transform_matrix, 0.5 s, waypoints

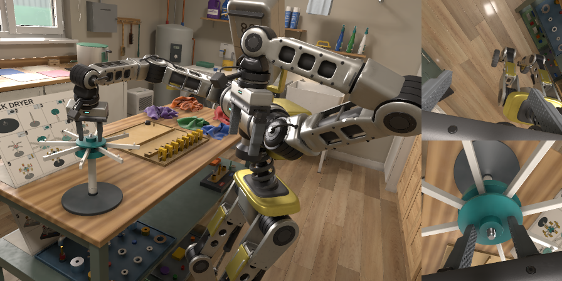R 542 -114 234, -3 -24 -97, 99 -14 0, 46. L 198 277 388, 0 0 -100, 0 -100 0, 110. Base. Camera 478 857 631, -31 -88 -37, -95 29 11
right matrix: 0.131 0.991 -0.033 0.542 0.962 -0.135 -0.236 -0.114 -0.238 -0.001 -0.971 0.234; gripper: 0.046
left matrix: 1.000 0.000 0.000 0.198 0.000 -1.000 0.000 0.277 0.000 0.000 -1.000 0.388; gripper: 0.110
base: 0.000 0.000 0.000

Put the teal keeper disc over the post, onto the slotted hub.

right matrix: 0.131 0.991 -0.031 0.542 0.963 -0.135 -0.231 -0.114 -0.233 0.001 -0.972 0.250
left matrix: 1.000 0.000 0.000 0.199 0.000 -1.000 0.000 0.277 0.000 0.000 -1.000 0.388
